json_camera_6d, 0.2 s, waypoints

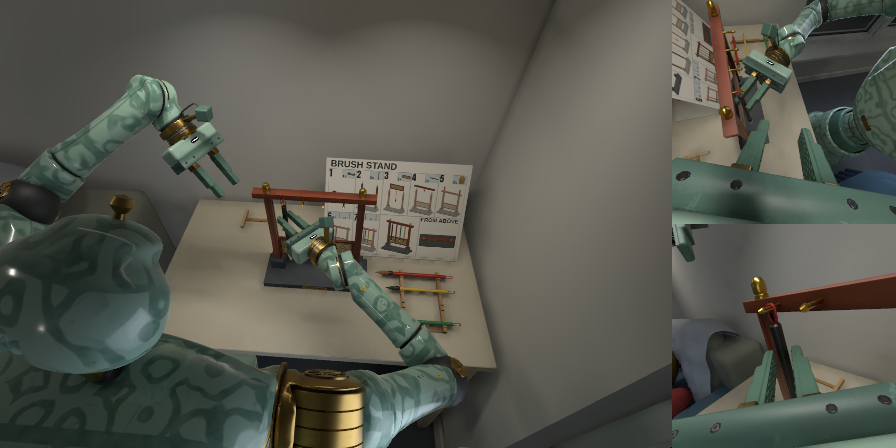R -123 -13 872, -67 -55 49, 74 -49 46, 19. L -234 -82 743, 56 74 37, -48 65 -59, 36. Base. Camera 893, 2 -67 -74
{"right": {"position": [-0.123, -0.013, 0.872], "rotation": [0.011, -0.673, -0.740, 0.743, -0.489, 0.457], "gripper": 0.019}, "left": {"position": [-0.234, -0.082, 0.743], "rotation": [0.679, -0.147, -0.719, -0.479, 0.654, -0.586], "gripper": 0.036}, "base": [0.000, 0.000, 0.000]}

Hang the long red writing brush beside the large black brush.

{"right": {"position": [-0.121, -0.011, 0.871], "rotation": [0.011, -0.673, -0.740, 0.743, -0.490, 0.457], "gripper": 0.026}, "left": {"position": [-0.234, -0.082, 0.743], "rotation": [0.679, -0.147, -0.719, -0.479, 0.653, -0.586], "gripper": 0.036}, "base": [0.000, 0.000, 0.000]}
